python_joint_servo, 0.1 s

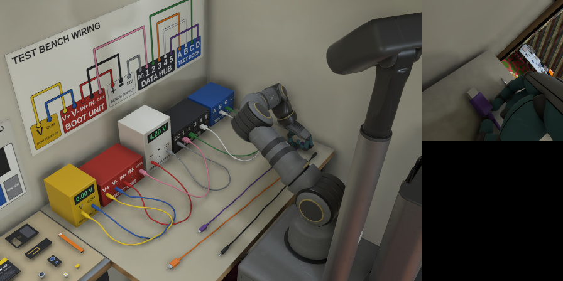R joints 1 63 -66 88 24 75 109, 293 -352 -2, 5 -5 -100, -99 -9 -5, 7, tips 14 25 90, 15 53 91, 6 37 62. Torso joints 502. Base. Camera -225 847 995, 47 -64 -61, -80 -60 2
arm.servo_j([0.021, 1.091, -1.150, 1.541, 0.417, 1.301, 1.910])
arm.gripper.move(0.007)
arm.move_thumb(0.014, 0.025, 0.090)
arm.move_index(0.015, 0.053, 0.091)
arm.move_middle(0.006, 0.037, 0.062)
torso.move(0.502)
base.move(0.000, 0.000, 0.000)

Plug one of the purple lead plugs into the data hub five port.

arm.servo_j([0.021, 1.094, -1.147, 1.541, 0.419, 1.300, 1.911])
arm.gripper.move(0.000)
arm.move_thumb(0.014, 0.030, 0.090)
arm.move_index(0.015, 0.048, 0.091)
